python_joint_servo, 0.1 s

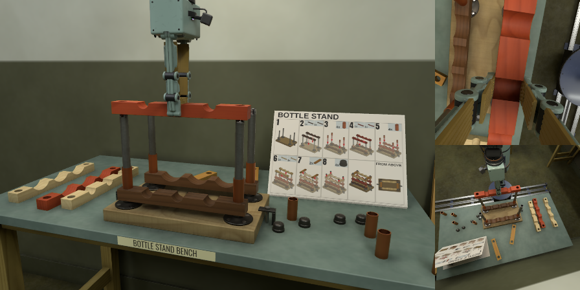R joints 10 31 118 0 32 80, 675 -111 322, -1 0 -100, -100 -1 1, 40. Torso joints 238. Base. Camera -90 -447 412, 93 28 -23, 29 -96 0
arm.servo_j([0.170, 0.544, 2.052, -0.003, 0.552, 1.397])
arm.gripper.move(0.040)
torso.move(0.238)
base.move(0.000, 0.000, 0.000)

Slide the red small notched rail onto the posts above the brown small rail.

arm.servo_j([0.170, 0.578, 2.065, -0.003, 0.505, 1.398])
arm.gripper.move(0.029)
